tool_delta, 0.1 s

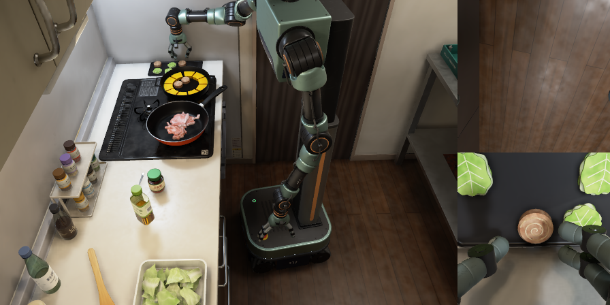R -307 1140 1848, 1 99 13, -100 1 -2, 42, tips 0 -30 146, 12 29 147, -12 29 146. L 140 1508 951, -8 99 -11, 99 9 13, 126, tips 0 75 145, 12 -74 147, -12 -74 147. Base. Camera 2063, -3 72 70, 100 5 0

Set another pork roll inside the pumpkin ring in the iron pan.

R495501525499499500500i500500500m500500500 L500500500 B500500500
